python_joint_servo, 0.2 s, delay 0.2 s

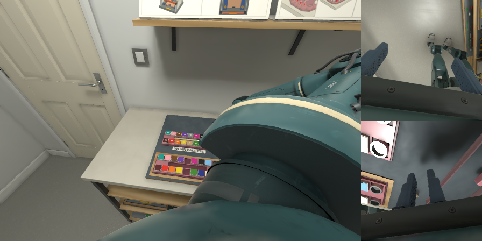R joints 62 113 -105 105 -82 55 11, 150 -557 66, -10 11 -99, -43 -90 -6, 20. L joints -5 120 15 118 121 -83 32, 347 350 356, 0 0 -100, 0 -100 0, 110. Torso joints 494. Base. Head -52 41. Camera 81 -66 590, 47 -59 -66, -78 -62 0
right.servo_j([1.085, 1.975, -1.834, 1.829, -1.438, 0.959, 0.189])
right.gripper.move(0.020)
left.servo_j([-0.089, 2.102, 0.267, 2.063, 2.111, -1.454, 0.559])
left.gripper.move(0.110)
torso.move(0.494)
base.move(0.000, 0.000, 0.000)
head.move(-0.902, 0.721)

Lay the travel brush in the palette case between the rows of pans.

right.servo_j([1.110, 2.265, -2.037, 1.750, -1.288, 0.785, 0.159])
left.servo_j([-0.089, 2.103, 0.268, 2.061, 2.112, -1.455, 0.558])
